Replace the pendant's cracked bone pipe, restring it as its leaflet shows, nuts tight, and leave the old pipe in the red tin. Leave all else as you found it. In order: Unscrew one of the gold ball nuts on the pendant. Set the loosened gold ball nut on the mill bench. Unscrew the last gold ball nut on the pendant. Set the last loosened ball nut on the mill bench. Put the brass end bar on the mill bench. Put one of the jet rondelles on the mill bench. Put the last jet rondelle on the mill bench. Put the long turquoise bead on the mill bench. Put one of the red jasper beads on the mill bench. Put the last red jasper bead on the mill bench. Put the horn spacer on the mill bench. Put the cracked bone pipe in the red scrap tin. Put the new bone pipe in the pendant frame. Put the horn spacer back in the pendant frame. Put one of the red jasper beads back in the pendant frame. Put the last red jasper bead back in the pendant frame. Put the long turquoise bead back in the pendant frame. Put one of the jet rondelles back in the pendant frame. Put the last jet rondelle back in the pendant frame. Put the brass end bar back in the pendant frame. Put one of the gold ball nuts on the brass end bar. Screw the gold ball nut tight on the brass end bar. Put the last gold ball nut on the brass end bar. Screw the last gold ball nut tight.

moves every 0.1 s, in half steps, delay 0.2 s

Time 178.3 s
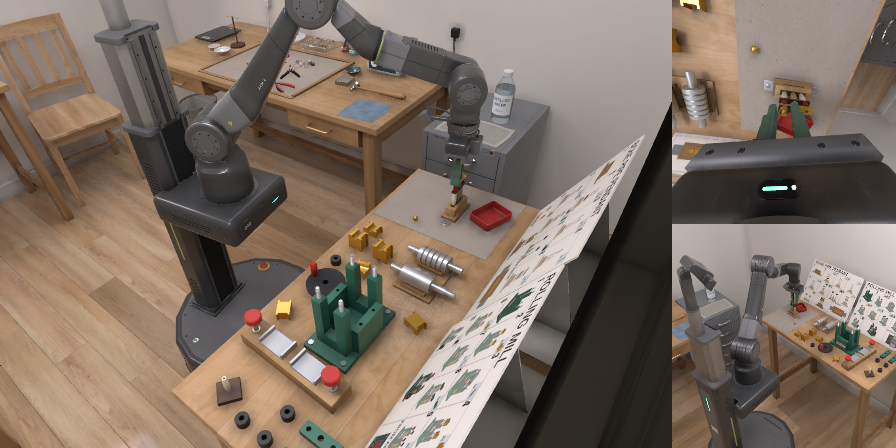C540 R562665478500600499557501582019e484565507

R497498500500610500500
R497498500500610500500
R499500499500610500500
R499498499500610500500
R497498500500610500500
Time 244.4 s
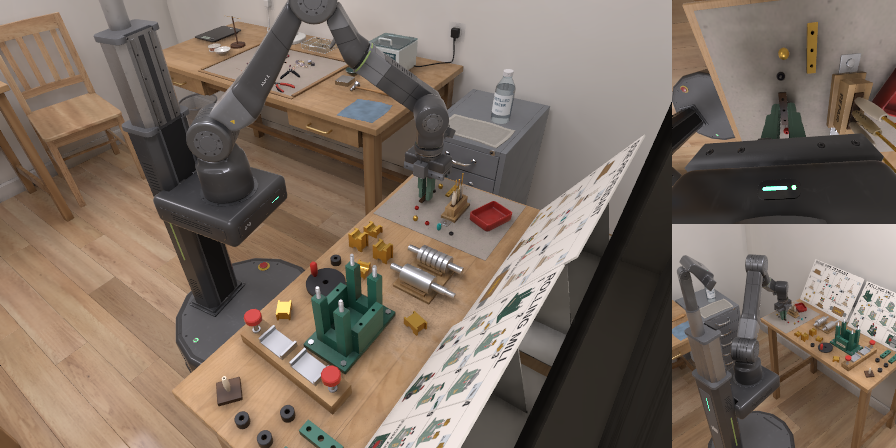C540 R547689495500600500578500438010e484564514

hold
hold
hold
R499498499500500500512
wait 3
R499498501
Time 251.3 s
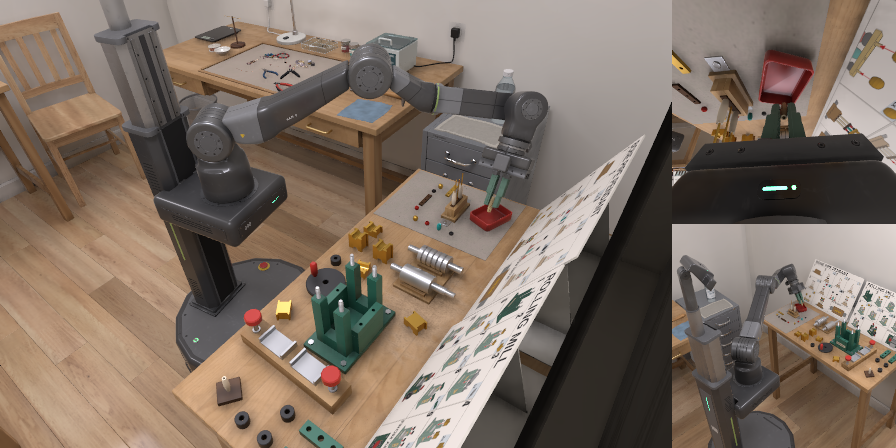C540 R582679469469587461579500438010e513607512

hold
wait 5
R497510497
R497520497
R497526497
R497524497
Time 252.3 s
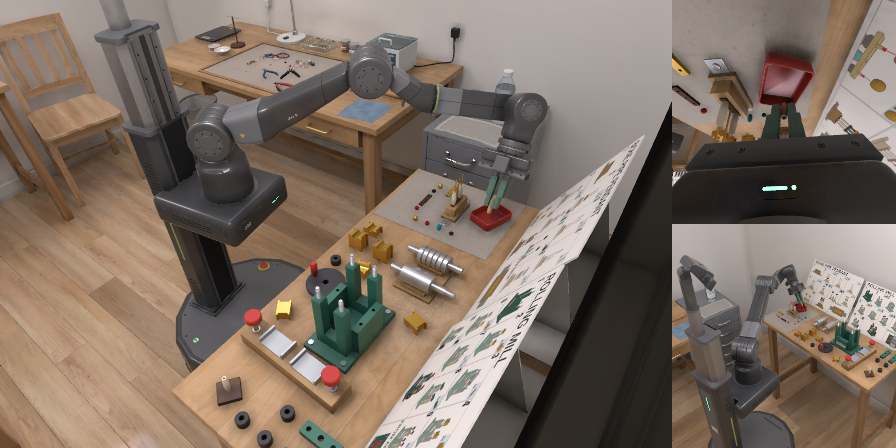C540 R582680469469587461579500438010e513608512

R497520497
R499514499501500499500
R500508503509500492500
R502504504518500486500
R502504504520500483500
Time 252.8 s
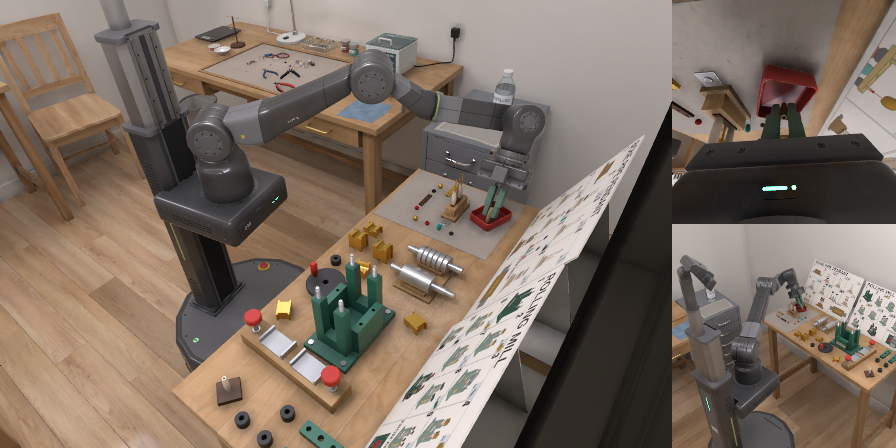C540 R582686469469587461579500438010e514610512

R503504505522500482500
R502506507523500483500
R502506504523500483500
R502506504522500482500
R500506503522502482500
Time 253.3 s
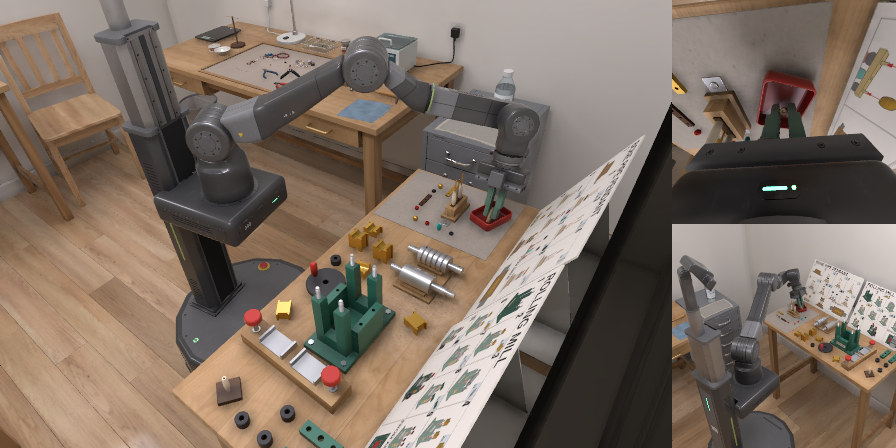C540 R583687470483596478579500438011e510601508

R500504503523502483500
R500504503522500485500
R499502501512500489500
R497500500504500496500
hold
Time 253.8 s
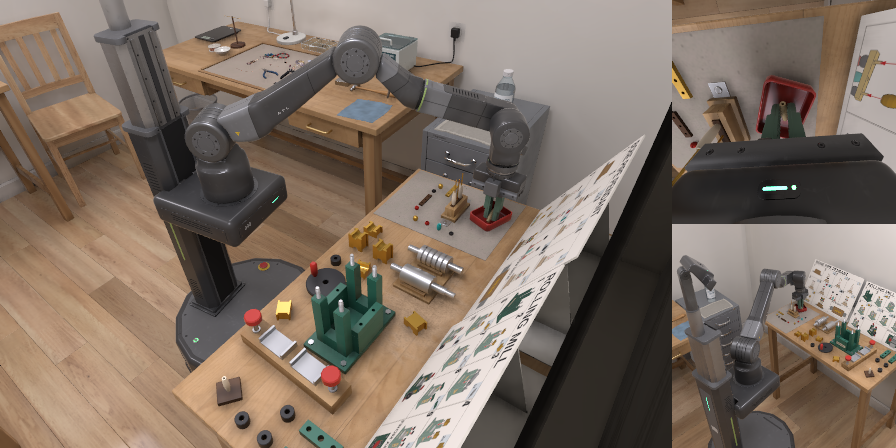C540 R584689471499600499578500438010e505593502

hold
R497500500500500500512
hold
hold
hold
hold
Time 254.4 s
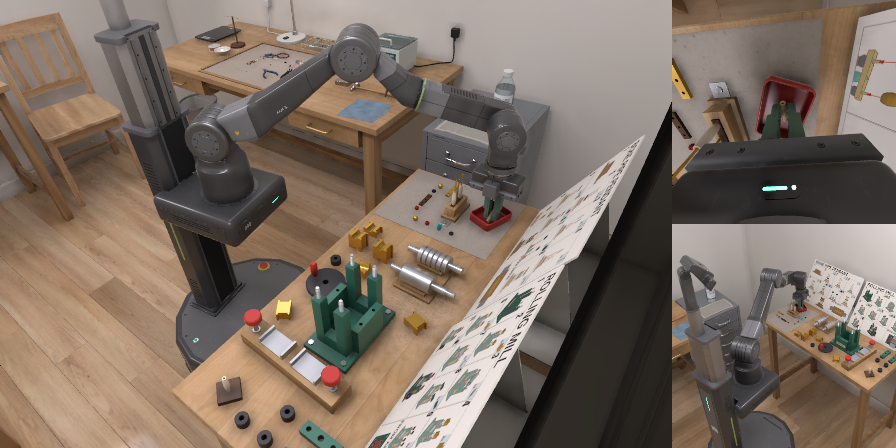C540 R584689471500600500578500438021e505592501

hold
R497494500
R499488499
R499476499
R497464500
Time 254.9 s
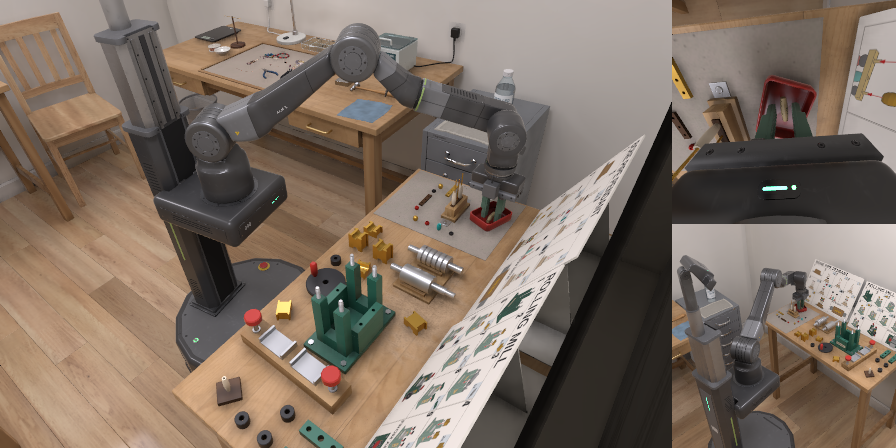C540 R584689471500600500578500438022e505592502

R494450498
R490434494
R476420484
R462416474
R448420462
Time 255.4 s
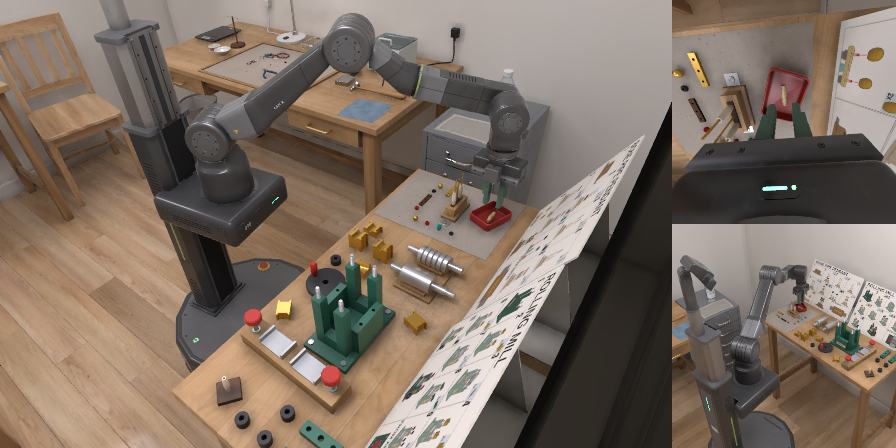C540 R582674470500600500578500438022e500584501

R438428453
R430438449
R427446446
R424452444
R420458442
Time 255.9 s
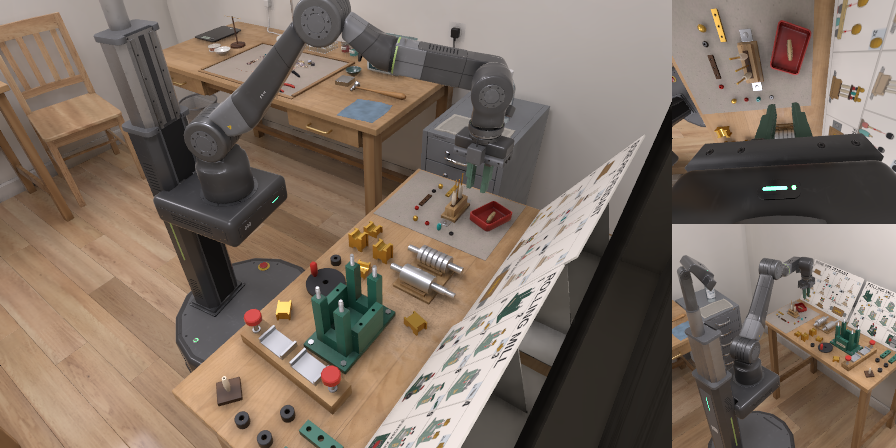C540 R567657459501600500578499438022e489571498

R419462441
R419466441
R419470441
R417474440
R417478440
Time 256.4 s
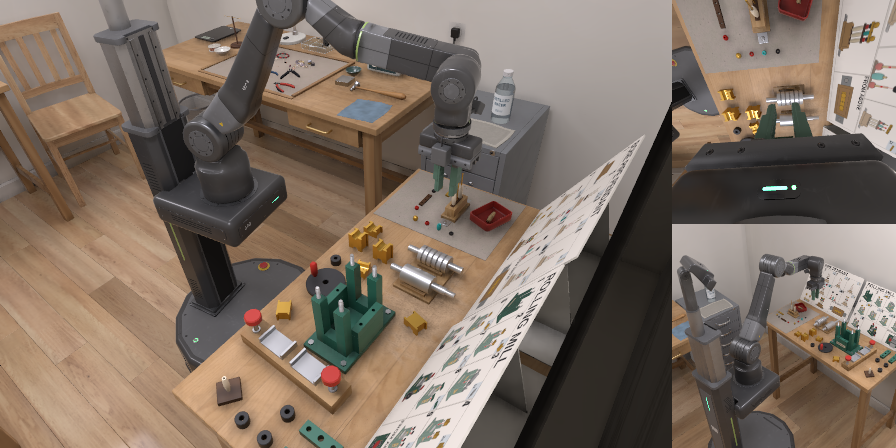C540 R543645441501600500578499438022e471557491

R417480440
R416482438
R416484438
R417488440
R417490440
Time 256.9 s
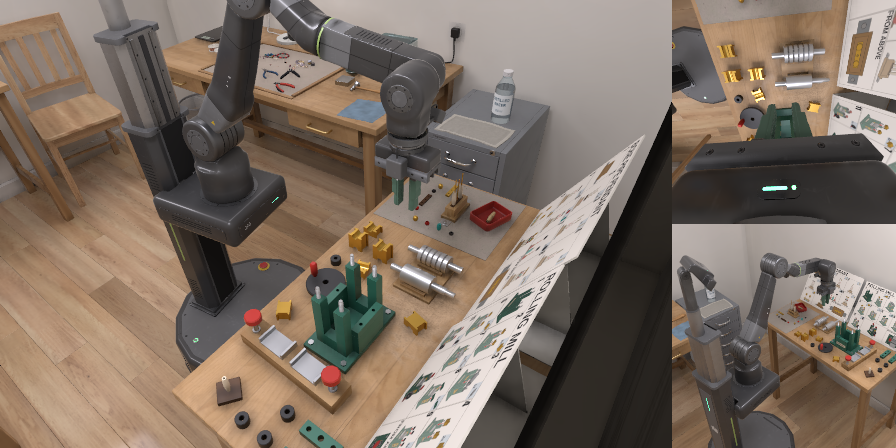C540 R521640424501600500578500438022e458552485

R416492438
R416494438
R416498438
R416500438
R417504440
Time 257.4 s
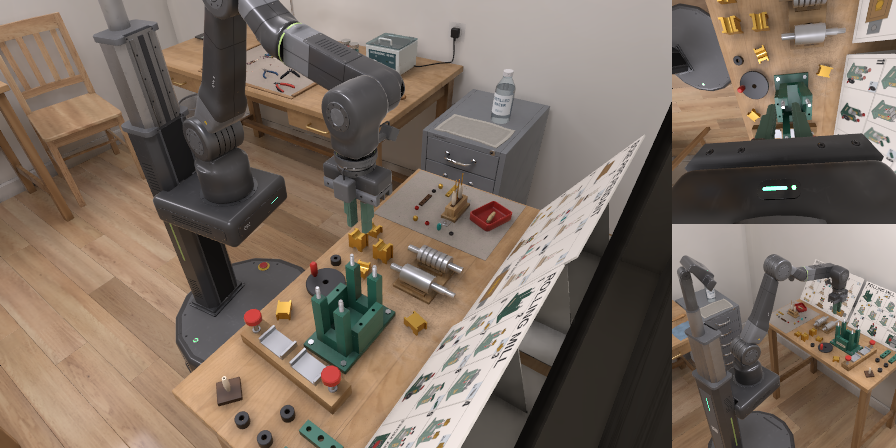C540 R500639408501600500578500438022e450550481

R417506440
R417510440
R416512441
R417516440
R419520441
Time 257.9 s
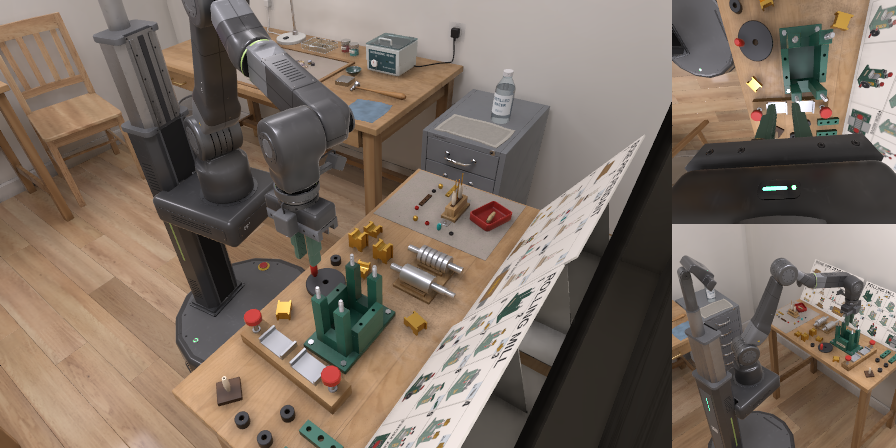C540 R475642389501600500578500438022e442551470

R420528442
R420532445
R423542448
R429550450
R438560456
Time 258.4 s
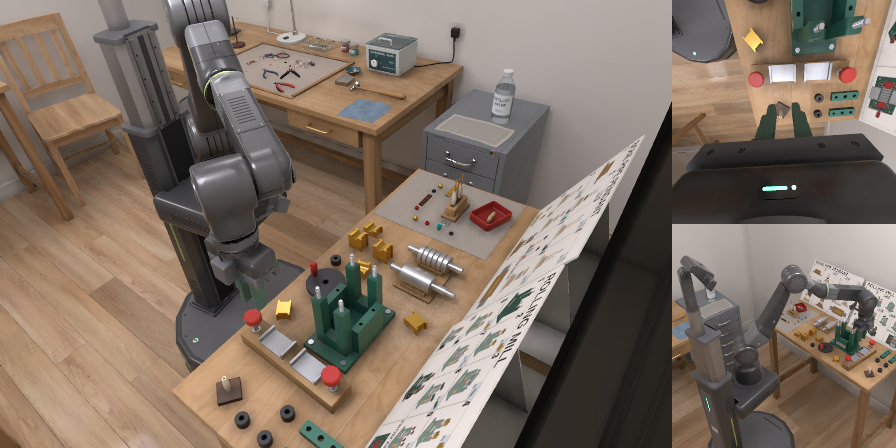C540 R453650373501600501578500438022e436557457

R448570465
R465570477
R481562488
R491546498
R499528501
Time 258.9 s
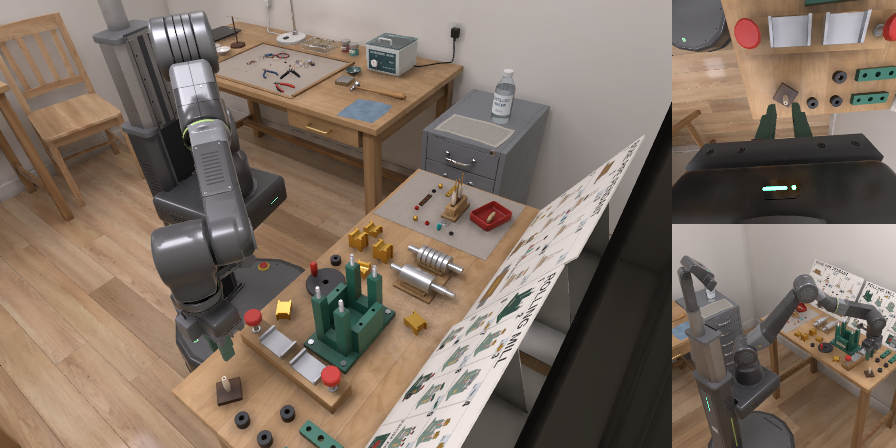C540 R441667364500600500578500438022e433565447

R500514503
hold
hold
hold
hold
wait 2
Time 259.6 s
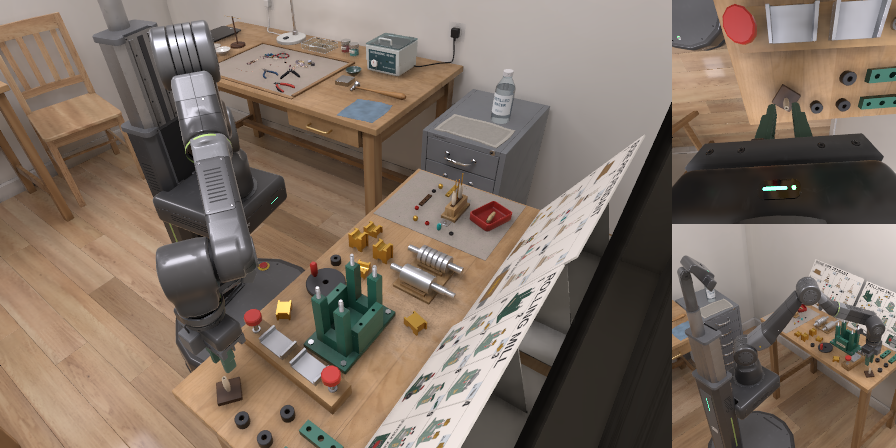C540 R441673364500600500578500438022e433568444

hold
hold
hold
R502498504
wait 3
R496508496
R494520492
R494530489
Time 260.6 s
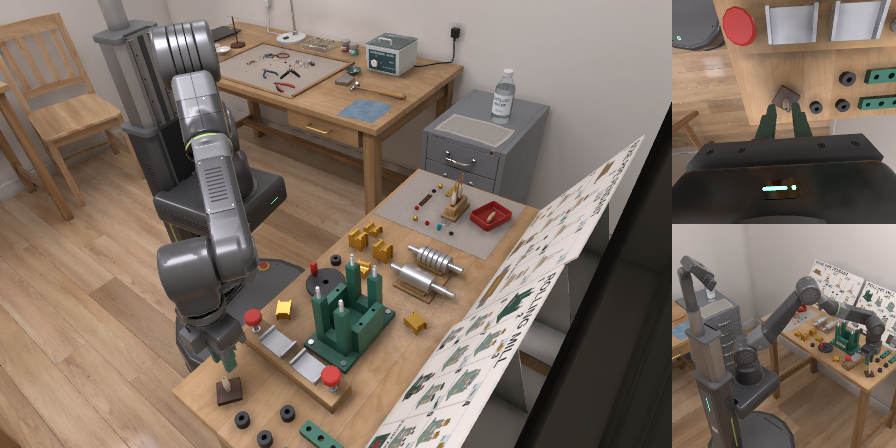C540 R441674363500600500578500438022e433568443

R494534492
R496532496
R497528500
R499524501
R500518503
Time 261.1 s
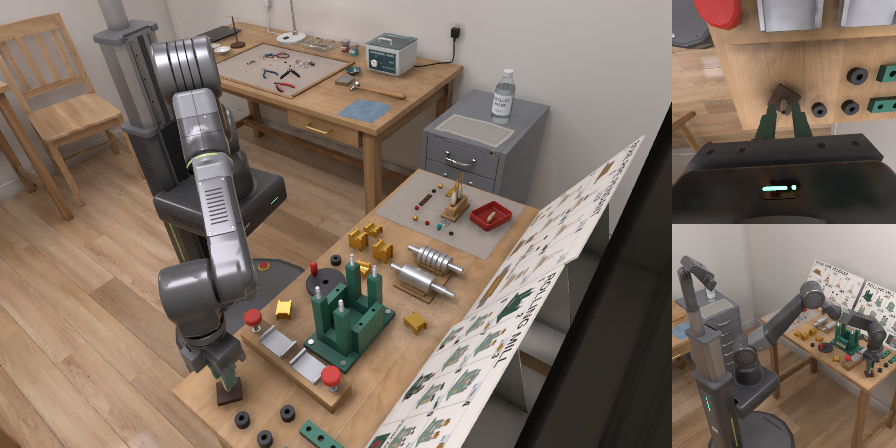C540 R440682361500600500578500438022e434573439

R500512503
R499508504
hold
R499498501
hold
